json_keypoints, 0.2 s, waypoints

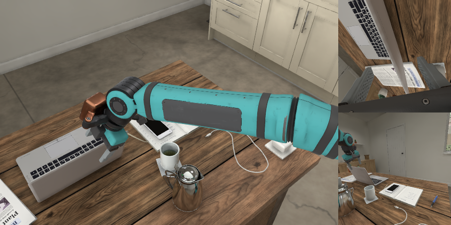R 737 402 221, 37 34 -86, -93 5 -37, 79. Camera 140 590 895, 59 -44 -68, -61 -80 -1
{"arm": {"points": [692.8, 360.9, 325.2, 782.7, 399.8, 240.0, 691.0, 404.7, 203.0]}}

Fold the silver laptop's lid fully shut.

{"arm": {"points": [704.4, 392.1, 294.9, 793.2, 437.2, 211.6, 701.9, 436.6, 173.0]}}
